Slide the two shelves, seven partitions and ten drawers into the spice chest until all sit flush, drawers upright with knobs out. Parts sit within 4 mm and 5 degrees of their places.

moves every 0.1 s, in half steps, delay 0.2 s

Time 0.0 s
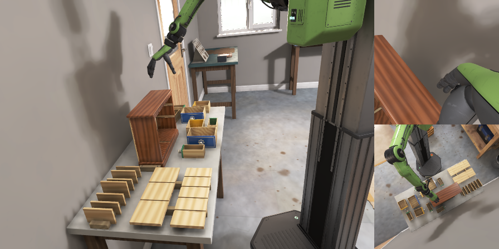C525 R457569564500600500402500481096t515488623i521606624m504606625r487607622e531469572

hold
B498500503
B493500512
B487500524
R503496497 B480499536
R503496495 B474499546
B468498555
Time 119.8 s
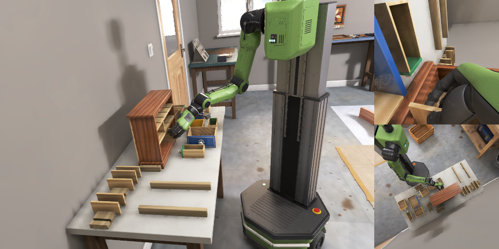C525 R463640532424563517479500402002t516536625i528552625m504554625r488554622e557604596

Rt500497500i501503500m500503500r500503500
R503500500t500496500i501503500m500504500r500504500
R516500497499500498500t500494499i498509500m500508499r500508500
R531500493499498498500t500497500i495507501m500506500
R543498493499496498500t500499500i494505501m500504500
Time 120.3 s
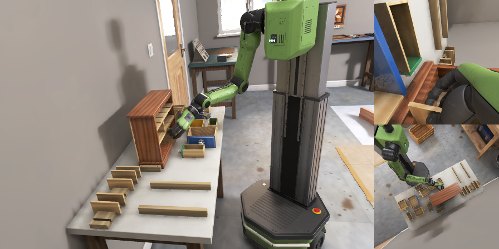C525 R463640532424563517479500402010t516532625i530556625m504557626r488557622e557604596

R549500494499496498500t500501500
R538508503499498498500i497500500
R523516512i497500500
R511520517
R504516515502500499500
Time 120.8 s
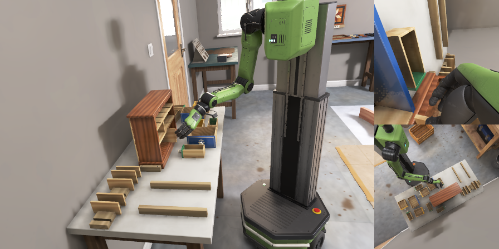C525 R473641531425565514481499402019t516530625i523563626m504563625r488564622e565605598

R492510509
R479504506501502502500
R473500504
R473500504501502502500
R473500504
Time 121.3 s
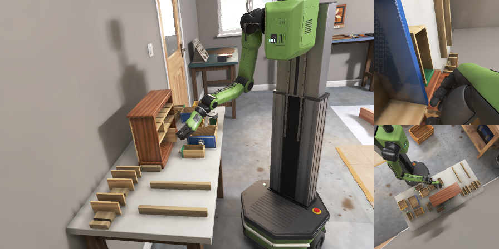C525 R472644534425565514481500402018t516530625i521563626m504563625r488564622e565604600

R473498504500502503500
R474500503
R478500502500502500500
R488500502
hold
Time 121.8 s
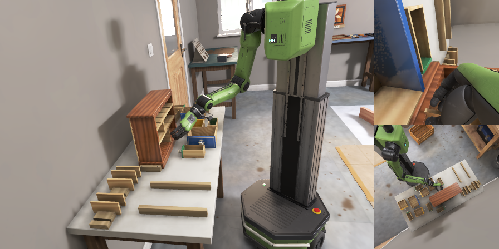C525 R465644536424563516479500402018t516530625i521563626m504563625r488564622e559604599

R497500503500500500500
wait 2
R498502501r499500500
R503502500
R507502499
R514502499499500498500
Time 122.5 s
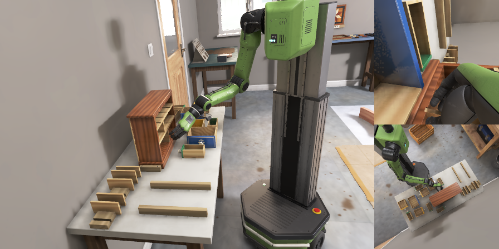C525 R464644536424563517479500402018t516530625i521563626m504563625r488564622e558604599

R529500495500498497500
R544498491500496497500
R542498492499496498500
R532500495499498498500
R517500496
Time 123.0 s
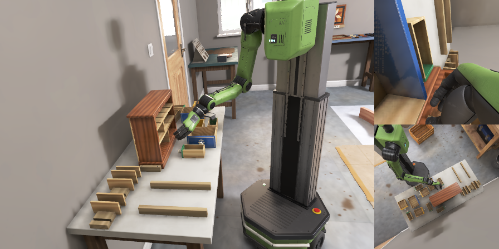C525 R471644534425565515481500402018t516530625i521563626m504563625r487564622e563604600

hold
R500500500500500500500
hold
R500496500t499497500i500504500m500504500r500504500
R498478494497500503500
R494454487495498507500m500503500r500503500
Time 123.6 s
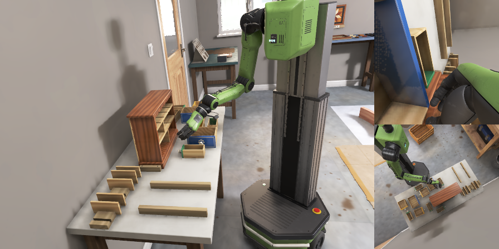C525 R474645534425565514481500402019t516530625i521563626m504563625r487564622e566605600

R491430482492498509500t500499500
R490410478489498512500
R492398478487498513500
R494390479487498513500
R496386485487498513500
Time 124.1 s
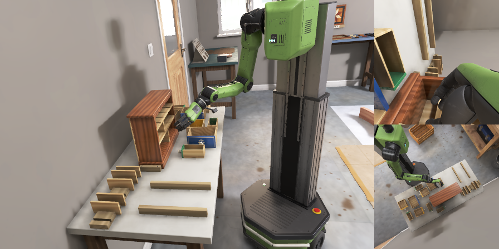C525 R472630530421561509483493402025t515527625i521567626m504567625r487567622e565604601

R498384488488498514500
R499384493490498513500
R496386498490500513500
R482388507493504511500
R466398515497510505500
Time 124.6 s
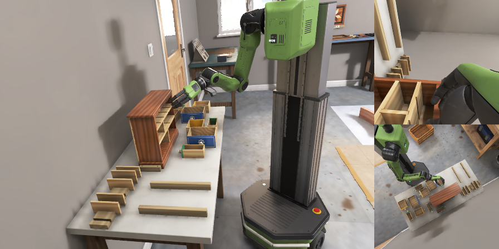C525 R471596526413550501486479403025t515527625i521567626m504567625r487567622e558603601

R437426527503518500500
R409458540508526494500
R398484551510530490500
R398496559511532488500
R403504565510532487500
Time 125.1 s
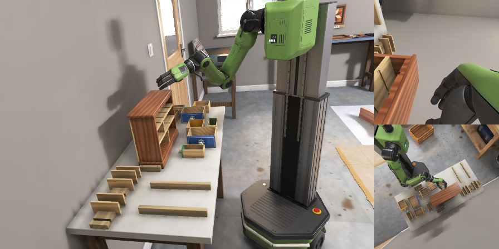C525 R456576534414549516471480406025t515527625i521567626m504567625r487567622e537596601

R407508569508532488500
R415510570508530488500
R427510569506530488500
R442510562504526489500
R456508553504520492500
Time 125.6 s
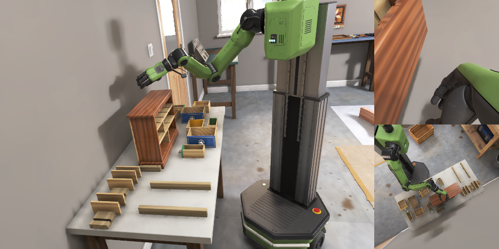C525 R432578552429556543444492418025t515527625i521567626m504567625r487567622e521585602

R470504539503514495500
R481502528502510496500
R490502516
hold
hold
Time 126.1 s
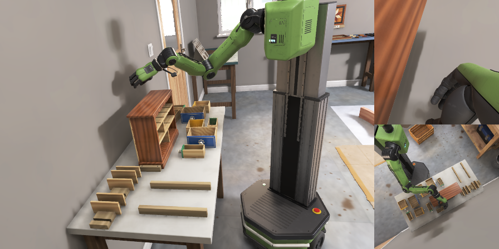C525 R423580564441560554431498427025t515527625i521567626m504567625r487567622e515580602

hold
B501500503
B503500513
B506500528
R499500496 B509500543
R499500493 B512501554
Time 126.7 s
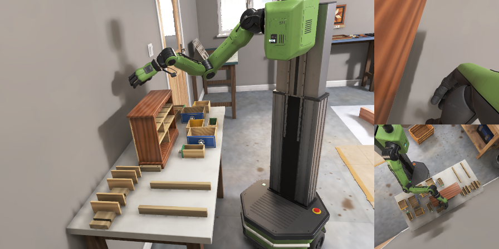C525 R423580562440559553432498426025t515527625i521567626m504567625r487567622e514579601

R501500494 B514501563
B515501570
B516501573
R502498499 B516501573
B516501570
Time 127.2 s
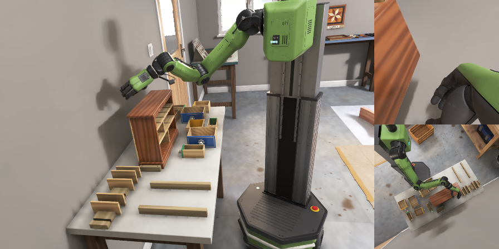C525 R422580516430560540449498414025t515527625i521567626m504567625r487567622e503580574

R502500499 B514501564
B512501555
B510500543
R501498504 B507500529
B503500515
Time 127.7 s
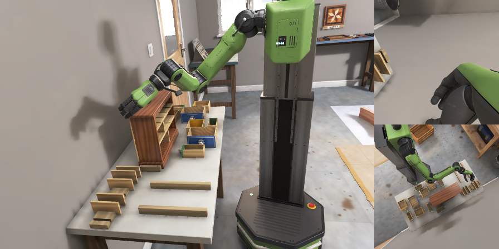C525 R434580463422560521472498404025t515527625i521567626m504567625r487567622e498580540

R499500506500500500500
hold
hold
hold
hold
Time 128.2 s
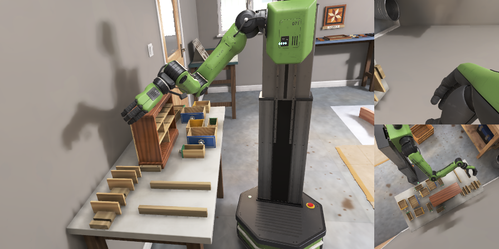C525 R438580453421559517478498403025t515527625i521567626m504567625r487567622e498579532

hold
hold
hold
R500508500e500510500
R500524500e500524500
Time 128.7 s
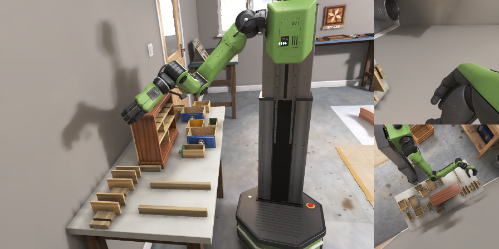C525 R438580453421559517478498403025t515527625i521567626m504567625r487567622e498580533

R500538500e500536500
R500548500e501542502
R500552500e503544503
R502548499e501544502
R502540499e500542500
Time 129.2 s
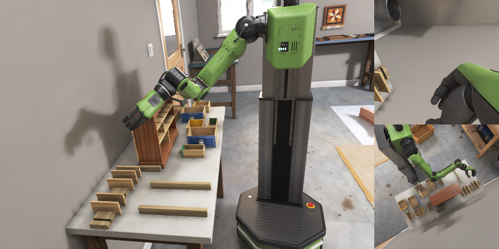C525 R438588453421559517478498403025t515527625i521567626m504567625r487567622e498586533

R502540499e500542500
R500542500e500542500
R500544500e500542500
R502542499e500542500
R502534499e499540496
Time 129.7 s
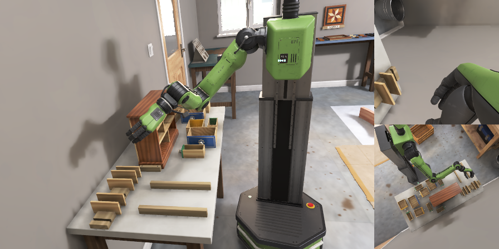C525 R438600453421560517478498403025t515527625i521567626m504567625r487567622e498598533

R502520499e498530494
hold
hold
hold
hold
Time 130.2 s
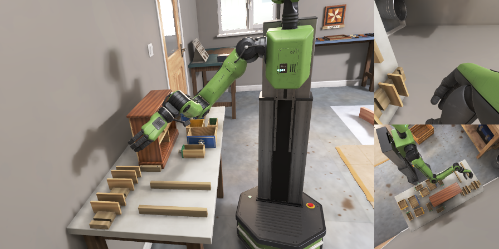C525 R438608453421559517478498403025t515527625i521567626m504567625r487567622e498607532

hold
R497520500
R495540497500498497500
R495552497500496497500
R495556497500496497500
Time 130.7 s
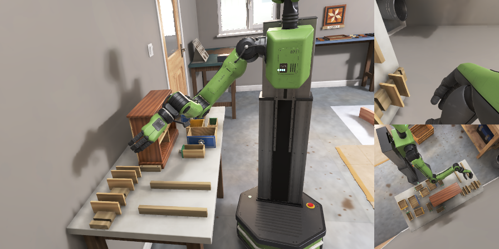C525 R438610453422560517478498402025t515527625i521567626m504567625r487567622e498607533

R497558500500496497500
R498558501499496496500
R498556501499498496500
R500558503502498496500
R501558504502496496500
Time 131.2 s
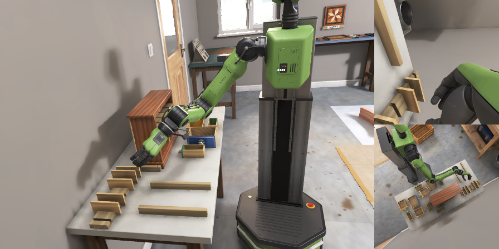C525 R436626453423562514481499402025t515527625i521567626m504567625r487567622e501611536

R499556506500496497500
R488550507
R478546508
R475536507
R478524505
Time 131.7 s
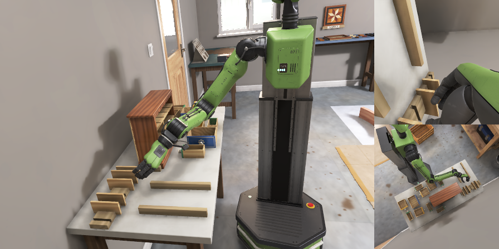C525 R434640454425564513484500401025t515527625i521567626m504567625r487567622e504613538

R487512503
hold
hold
hold
R491512502
R481526502
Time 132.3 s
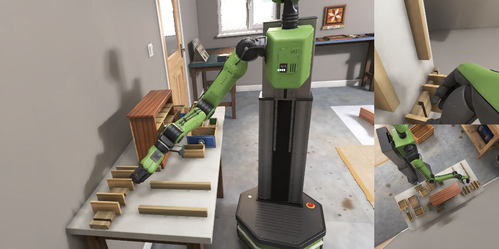C525 R431645455424564513483500401025t515527625i521567626m504567625r487567622e504613538

R477532500
R474530500
R474528503500502500500
R474524503
R477520503
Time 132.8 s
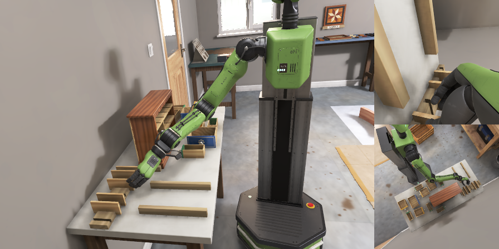C525 R426651456424564513483500401025t515527625i521567626m504567625r487567622e504613535

R481518505
R488510502498500501500
R496502501
hold
hold
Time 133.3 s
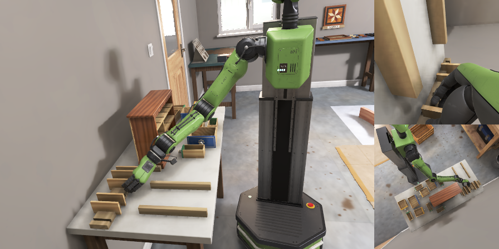C525 R420656456424564513483500402026t515526625i521567626m504567625r487567622e503612531

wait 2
Rt500506500i500493500m500495500r500495500
hold
Ri500493500m500495500r500495500
Rt500506500i500493500m500495500r500495500
Rt500506500i500493500m500495500r500495500
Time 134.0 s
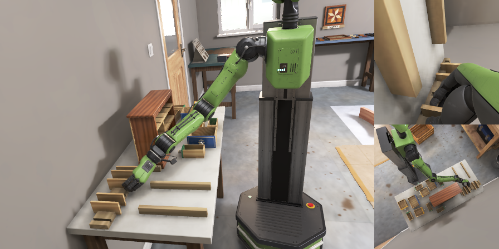C525 R420656457424564513482500402016t515531625i521561626m504563625r487563622e503612532

Ri500493500m500494500r500495500
Rt500506499i500494499m500494499r500495500
Rt499502499i500497499m500494500r500495500
Rt500503499i500497499m500497500r500494500
Rt501516495i499489496m500497498r500492500
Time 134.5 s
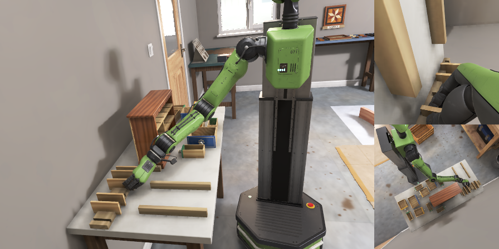C525 R420656457424564513482500402005t516535625i521554627m504555625r487556622e503612532

Rt502528489i498482493m500495496
R500502500t504537482i498477490m501492495r501494498
Rm501493496r502493497
Ri501477489
hold
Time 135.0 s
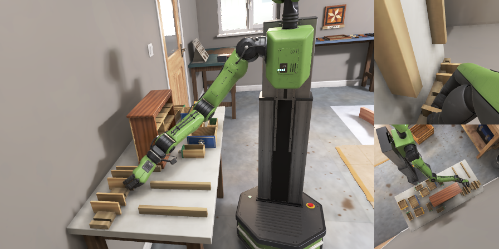C525 R420656457424564513483500402002t515536625i518553626m504553624r487551623e503612532

Rm500494497
Ri498478490
Rt504535483
hold
Rt503535483
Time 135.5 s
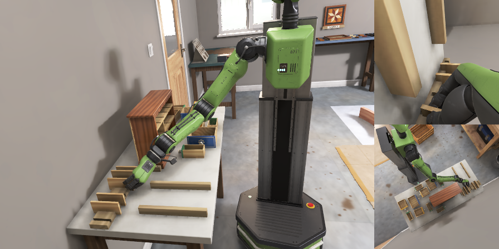C525 R420656457424564513483500401002t516536625i521553626m505553624r487551623e503612531

hold
hold
Rt502536482
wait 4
R500496500
R500484500e500484500
R499466498e499466498
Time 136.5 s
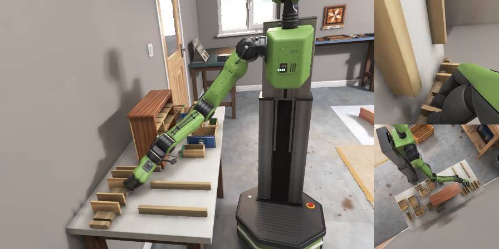C525 R420656457424564513483500401002t515536625i520553626m505553624r487551623e503612532

R500450500e499456498
R500448500e498454501
R498460501e499456498
R498476501e500470497
hold
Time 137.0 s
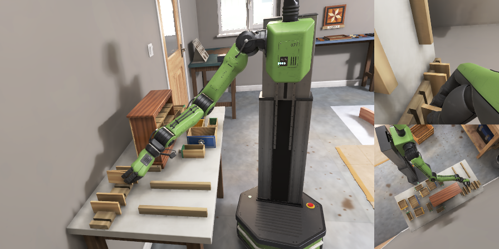C525 R421647456424564513483500402002t516536625i520554627m505553624r487550623e503604532

hold
hold
hold
R500498500
R508496494
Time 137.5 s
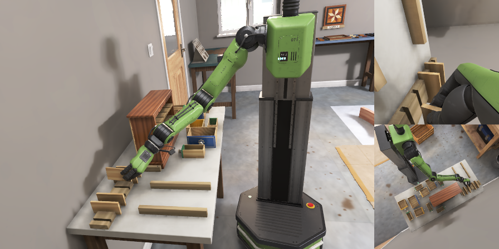C525 R420644457424564513483500402002t516537625i520554627m505553624r487550623e503600532

R525490480499496498500
R547484462500494497500
R567478449500490497500
R580472441499488496500
R589468439499488496500
R595464439501486494500
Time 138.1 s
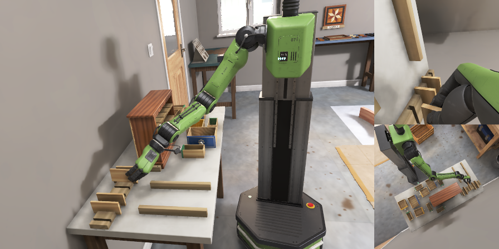C525 R429641449425565510487500401002t516537625i520554627m505553624r487550623e506602530

R600462443501486494500
R602460449501484494500
R603460453501484494500
R603458456501482494500
R604456460502482496500
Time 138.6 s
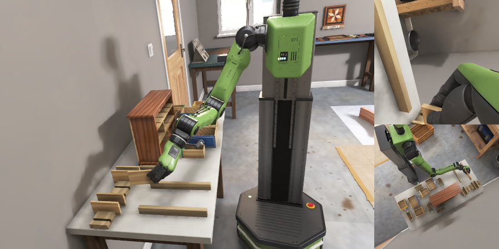C525 R455631433428569500500500400002t516537625i520554627m505553624r487550623e516607523

R606454463503480495500
R606452466505478496500
R604452470503476497500
R604452473503476497500
R598454475503474497500
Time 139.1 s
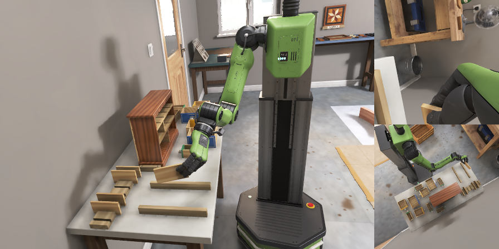C525 R483619422432572488519502402002t516537625i520554627m505553624r487550623e530611514

R591456479503474500500
R580462482503476500500
R567466485503480500500
R554474487503484500500
R539482492500488500500
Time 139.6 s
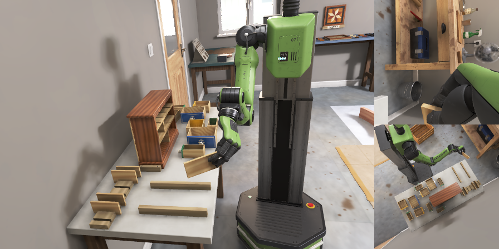C525 R508607415436573475541504409002t516537625i520554627m505553624r487550623e545611504

R526488494500492500500
hold
hold
R500500500
hold
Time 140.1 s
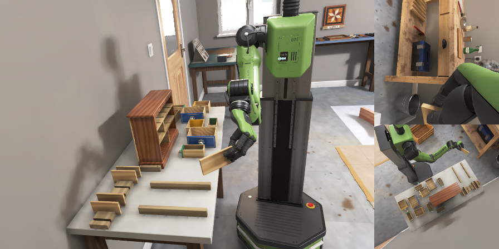C525 R518603413439573469550505414002t516537625i520554627m505553624r487550623e552609500

B498500497
B490500488
B478501473
R501496507 B467501458
R500494510 B457502446
R501496507 B449503436
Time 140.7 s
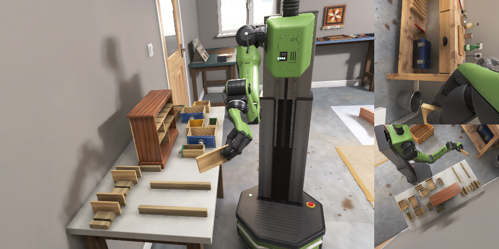C525 R514604419438573472547506412002t516537624i520554627m505553624r487550623e552609506

B444504430
B442504428
R501498502 B442504429
B445503433
B451503441
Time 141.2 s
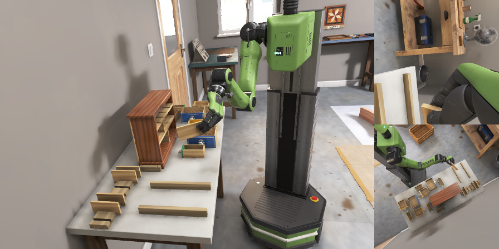C525 R499603471433573488524505403002t516537624i520554627m505553624r487550623e555610545

B460502450
R499502496 B470502463
B481501477
R496502495
R497502493
